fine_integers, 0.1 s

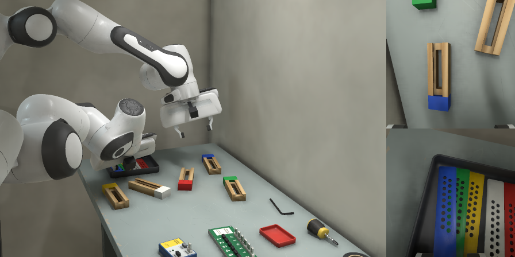R 534 384 37, 2 58 -81, 98 13 13, 30. L 784 386 120, 17 -27 -95, -95 21 -23, 80. Camera 200 -1006 596, 36 88 -30, 93 -38 1
53424,38388,3729,-17208,-20522,-6857,3027,78355,38582,12025,18837,-24223,5033,7970

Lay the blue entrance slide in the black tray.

52835,37536,7141,-17412,-20756,-6960,7014,78338,38571,12057,18838,-24223,5034,7970
